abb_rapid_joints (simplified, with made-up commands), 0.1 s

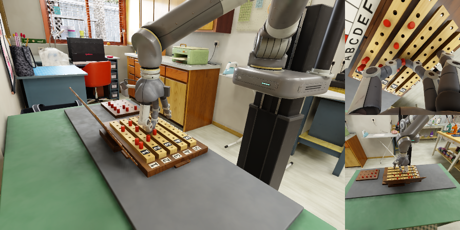R joints -45 62 -63 106 43 69 72, 576 -26 74, -5 -5 -100, -73 -68 7, 5, tips 0 -13 174, 30 95 176, 0 15 177, -30 108 171. Torso joints 845. Camera 817 528 362, -47 -80 -37, -87 49 6
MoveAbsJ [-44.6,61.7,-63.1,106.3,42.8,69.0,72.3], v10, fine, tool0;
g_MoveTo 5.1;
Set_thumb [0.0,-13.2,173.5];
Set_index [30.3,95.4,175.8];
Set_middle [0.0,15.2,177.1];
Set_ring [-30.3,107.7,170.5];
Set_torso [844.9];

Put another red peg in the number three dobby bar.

MoveAbsJ [-44.7,61.5,-63.1,106.5,42.5,69.1,72.3], v20, fine, tool0;
g_MoveTo 0.0;
Set_thumb [0.0,-10.2,172.0];
Set_index [30.3,95.6,175.7];
Set_middle [0.0,8.7,175.1];
Set_ring [-30.3,108.0,170.4];
Set_torso [843.9];
